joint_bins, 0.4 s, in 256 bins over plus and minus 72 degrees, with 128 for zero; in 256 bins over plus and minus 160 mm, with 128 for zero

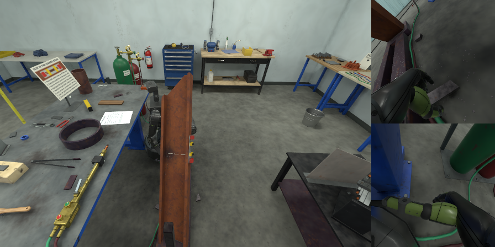R joints -44 16 1 107 1 -46 57, 151 -289 185, -14 30 -94, 72 -63 -31, 78, tips 115 6 67, 21 100 125, 4 99 125, -12 100 122, -29 100 105. L joints 17 -1 145 60 30 -36 -88, 7 437 49, -1 -13 -99, -14 -98 13, 40, tips 15 -8 124, 15 -84 125, 6 -43 74, -10 -40 66, -21 -39 60. Torso joints 25. Base. Camera -96 1714 1812, -11 -79 -61, -99 13 0

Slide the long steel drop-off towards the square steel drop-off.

128 128 128 128 128 128 128 207 128 128 128 128 128 128 128 128 128 128 128 128 128 128 128 123 127 120 120 134 134 129 96 128 128 128 128 127 128 129 128 127 128 128 128 129 128 128 128 128 128 128
